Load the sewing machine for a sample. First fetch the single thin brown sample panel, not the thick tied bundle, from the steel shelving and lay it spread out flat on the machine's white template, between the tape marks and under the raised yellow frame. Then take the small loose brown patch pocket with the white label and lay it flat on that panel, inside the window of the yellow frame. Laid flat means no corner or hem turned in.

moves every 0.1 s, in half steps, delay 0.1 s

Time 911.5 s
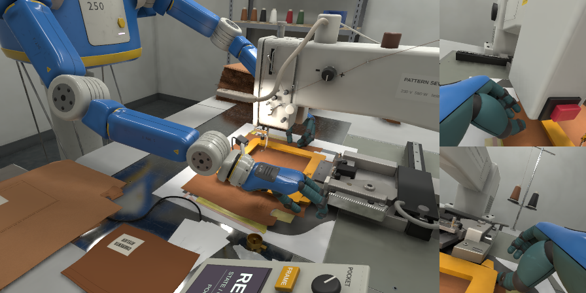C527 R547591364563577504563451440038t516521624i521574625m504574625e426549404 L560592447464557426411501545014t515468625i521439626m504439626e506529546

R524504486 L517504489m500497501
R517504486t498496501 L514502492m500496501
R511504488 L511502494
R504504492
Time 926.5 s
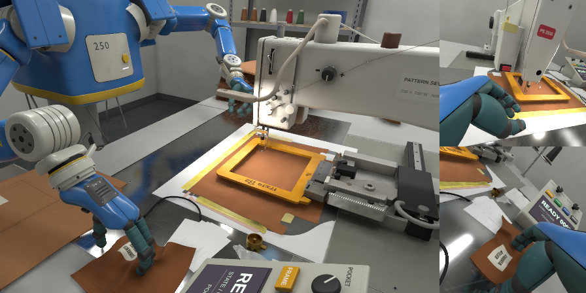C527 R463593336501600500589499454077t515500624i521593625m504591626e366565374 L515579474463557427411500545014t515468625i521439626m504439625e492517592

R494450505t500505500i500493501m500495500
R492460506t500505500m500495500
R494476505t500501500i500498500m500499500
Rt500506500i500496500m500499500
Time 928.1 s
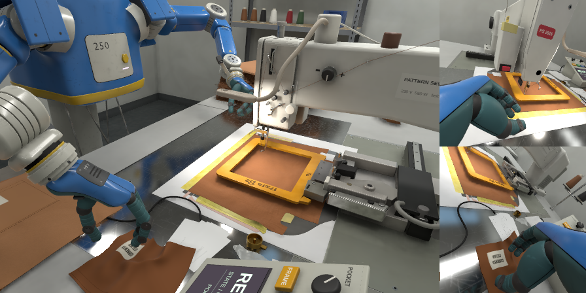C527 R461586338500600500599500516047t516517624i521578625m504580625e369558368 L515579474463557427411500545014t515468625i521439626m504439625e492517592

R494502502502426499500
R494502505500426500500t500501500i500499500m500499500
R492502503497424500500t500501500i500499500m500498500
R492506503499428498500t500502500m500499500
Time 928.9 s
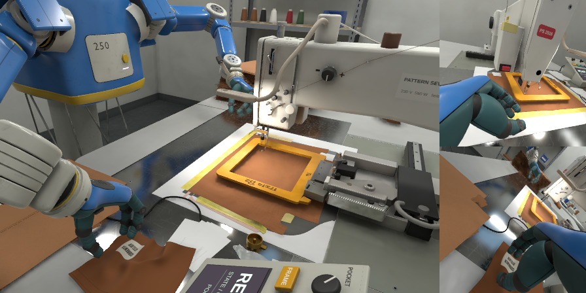C527 R459590338500600501550499587038t516521624i521573625m504576625e388552365 L515579474463557427411500545014t515468625i521439626m504439625e492517592

R494524502
R498514501
R498506501i500501500
Rt500497500
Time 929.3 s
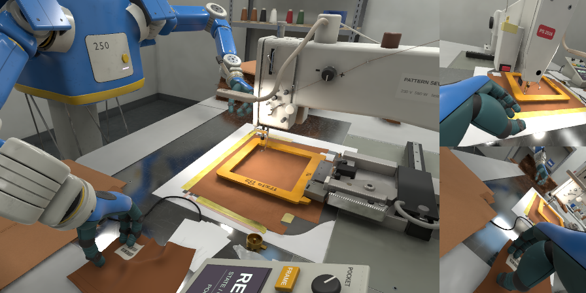C527 R459594338500600500549500587040t515520625i521574626m504575625e388553366 L515579474464557427411500545014t515468625i521439626m504439625e492517592

hold
Ri501502500
Rt500505500i500495500m500495500
hold
hold
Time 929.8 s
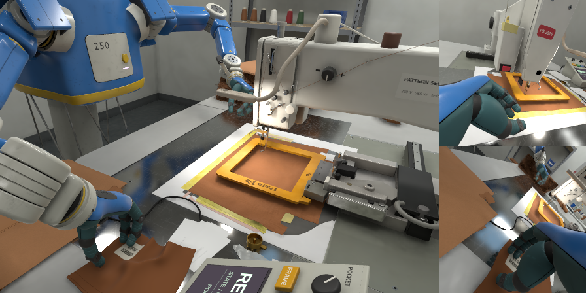C527 R459594339500600500549500587037t515520625i521573625m504573625e388553366 L515579474463557427411500545014t515468625i521439626m504439625e492517592

Rt500505500i500495500m500495500
Rt500505500i500495500m500495500
Ri500495500
Rt500505500i500495500m500495500
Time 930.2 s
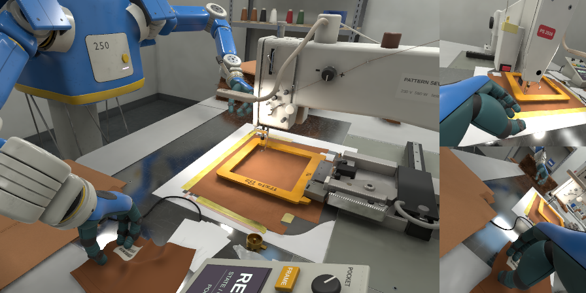C527 R459594339500600500549500587026t515525625i521566625m504567625e388553365 L515579474463557427411500545014t515468625i521439626m504439625e492517592

Rt500505500i500495500m500495500
Rt500506500i500495500
Rt500506500i500495500m500495500
Rt500506500i500495500m500495500
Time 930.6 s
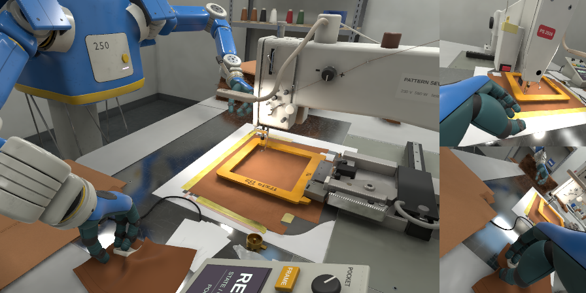C527 R459594338500600500549500587016t515530625i521560625m505562625e388553365 L515579474463557427411500545014t515468625i521439626m504439625e492517592

Rt500506500i500495500
Rt501506500i500495500m500495500
Rt501506500i500495500m500495500
Rt501507499i500494499m500495500
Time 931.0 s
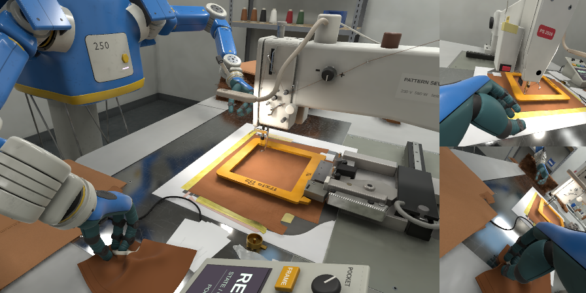C527 R459594338500600500549500587006t515535625i521555626m505556625e388553365 L515579474463557427411500545014t515468625i521439626m504439625e492517592

Rt500502499i500493499m500495500
Rm500495500
Ri500498499m500494499
Rt501504499i500498499m500496499
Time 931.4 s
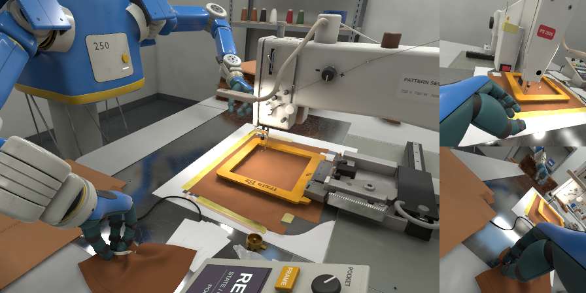C527 R459594339500600500549500587003t514534625i521552626m505551626e388553365 L515579474463557427411500545014t515468625i521439626m504439625e492517592

Rt501511498i500494498m500498499
Rt502517495i499491497m500497498
Rt503522493i499489496m500495497
hold
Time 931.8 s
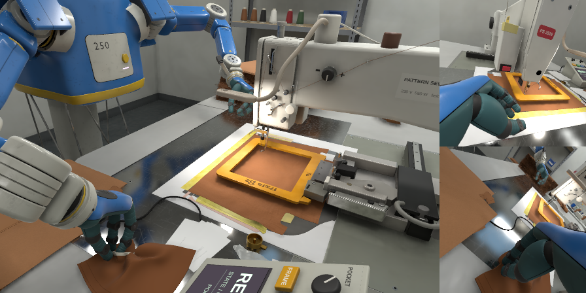C527 R459594339500600500549500587000t514535625i521548625m504551625e388553365 L515579474463557427411500545014t515468625i521439626m504439625e492517592

hold
Ri498491496
hold
hold
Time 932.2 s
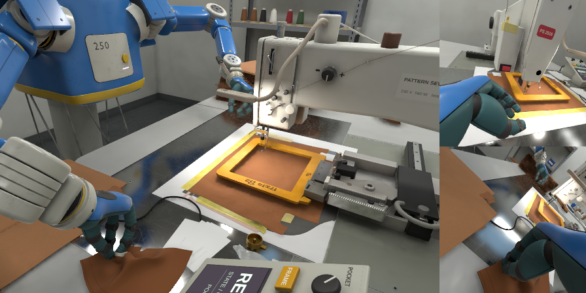C527 R459594339500600500549500587000t514538624i520544623m504550625e388553366 L515579474463557427411500545014t515468625i521439626m504439625e492517592

hold
R497500502
R494492505
R491480507503502500500
R488466514502506503500
R486454527507516509500
R487452536510524515500
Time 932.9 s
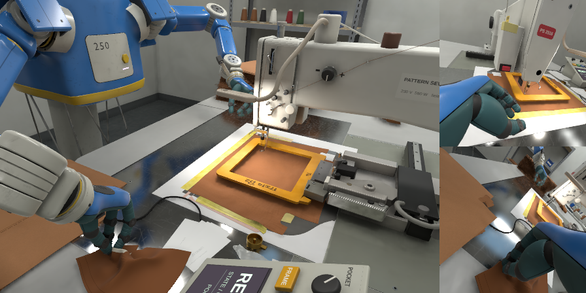C527 R457590340498600501551500586000t513538625i520544623m504550625e384552365 L515579474463557427411500545014t515468625i521439626m504439625e492517592

R489460531511524517500
R493474523509518511500e489494496
R497486512505510506500e492492496
hold
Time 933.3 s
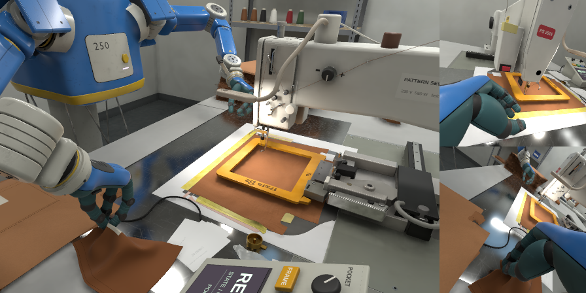C527 R455584346490599509563500578000t513538625i520544623m504550625e381551364 L515579474463557427411500545014t515468625i521439626m504439625e492517592

hold
hold
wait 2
R505494509504508502500
R512492518509518505500
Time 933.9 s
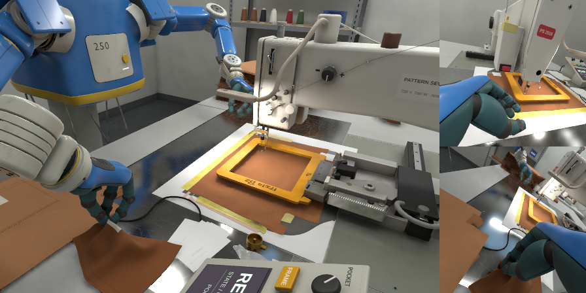C527 R456583347489599510565500576000t513538625i520544623m504550625e382551364 L515579474463557427411500545014t515468625i521439626m504439625e492517592

R525490531515530509500
R534488542520540512500
R539484549522546515500
R540484550525550516500
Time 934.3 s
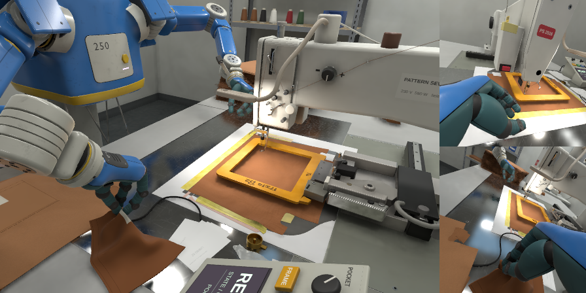C527 R462581354485596525581497558000t513538625i520544623m504550625e383554366 L515579474463557427411500545014t515468625i521439626m504439625e492517592

R541484549525550516500
R546486548527550514500
R556486542527548512500
R566486535529548508500
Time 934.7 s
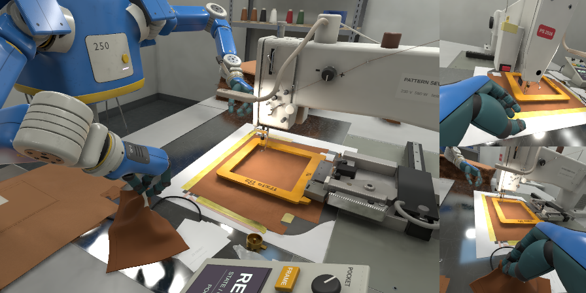C527 R471579364488588546596498528000t513538625i520544623m504550625e384558368 L515579474463557427411500545014t515468625i521439626m504439625e492517592

R575486527532548505500
R583488524534548501500
R586490521536546500500
R587490523534546498500
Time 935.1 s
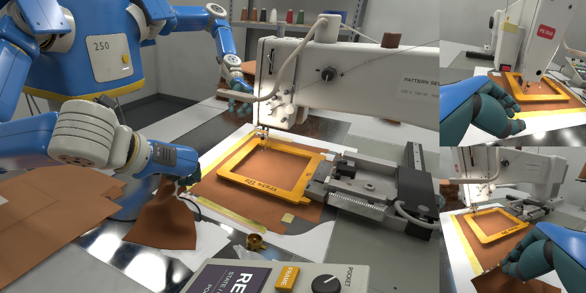C527 R488576369504575566600498497000t513538625i520544623m504550625e390563371 L515579474463557427411500545014t515468625i521439626m504439625e492517592

R585490527532542498500
R585492530529540498500
R583496534526534494500
R579500535523528494500
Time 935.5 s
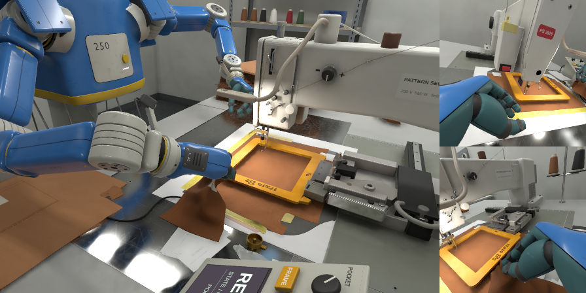C527 R506575375524560576595500470000t513538625i520544623m504551625e397567376 L515579474463557427411500545014t515468625i521439626m504439625e492517592

R562500530516520495500
R543498522510514497500
R520496512505508496500
R505498503
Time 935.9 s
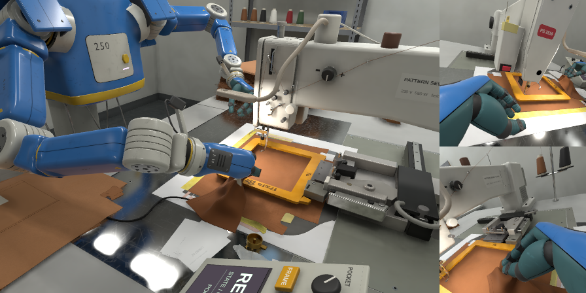C527 R516575379533553578592500460000t513538625i520544623m504551625e402570380 L515579474463557427411500545014t515468625i521439626m504439625e492517592

hold
hold
hold
hold
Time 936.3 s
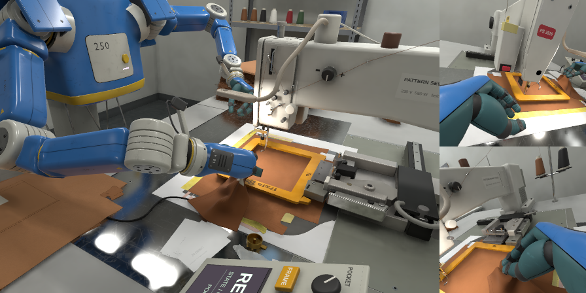C527 R516575379534553578592500460000t513538625i520544623m504551625e402570380 L515579474463557427411500545014t515468625i521439626m504439625e492517592

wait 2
R503498508
R512500516503500500500
R525502529506502498500
R535506538508502497500
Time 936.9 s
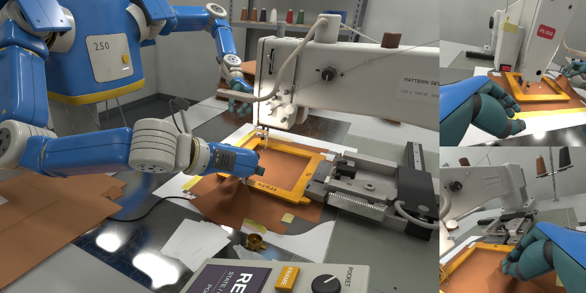C527 R518575382534551579592500460000t513538625i520544623m504551625e404571382 L515579474463557427411500545014t515468625i521439626m504439625e492517592

R539510546508502497500
R538512551508502497500
R536516555508502497500
R532520554508502497500
